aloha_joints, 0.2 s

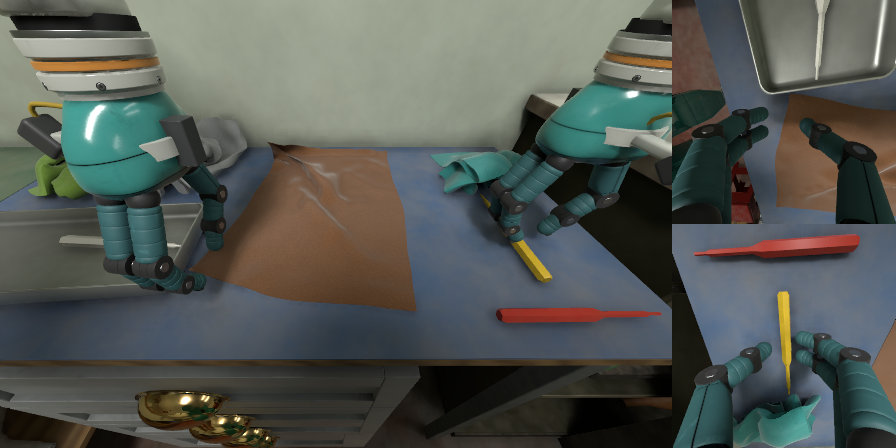R joints 63 65 -65 114 77 -83 -28, 396 -229 857, 0 0 -100, -1 100 0, 26, tips 0 -22 145, 12 21 147, -12 21 147. L joints 109 50 -119 118 97 -50 -109, 346 138 861, -8 0 -100, 99 -15 -8, 34, tips 0 26 146, 12 -25 147, -12 -25 146. Torso joints 486. Base. Head 0 43. Camera 191 0 1048, 73 0 -68, 0 -100 0
[1.901, 0.872, -2.071, 2.059, 1.695, -0.866, -1.895, 0.27, 0.000, 0.026, 0.146, 0.012, -0.025, 0.147, -0.012, -0.025, 0.146, 1.106, 1.126, -1.139, 1.992, 1.348, -1.443, -0.483, 0.20, 0.000, -0.022, 0.145, 0.012, 0.021, 0.147, -0.012, 0.021, 0.147, 0.486, 0.000, 0.000, 0.000, -0.001, 0.749]

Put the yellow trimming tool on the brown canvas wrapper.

[1.875, 0.856, -2.077, 2.047, 1.675, -0.854, -1.886, 0.27, 0.000, 0.026, 0.145, 0.012, -0.025, 0.146, -0.012, -0.025, 0.146, 1.093, 1.116, -1.148, 1.981, 1.329, -1.429, -0.486, 0.20, 0.000, -0.022, 0.145, 0.012, 0.021, 0.147, -0.012, 0.021, 0.147, 0.486, 0.000, 0.000, 0.000, -0.001, 0.749]
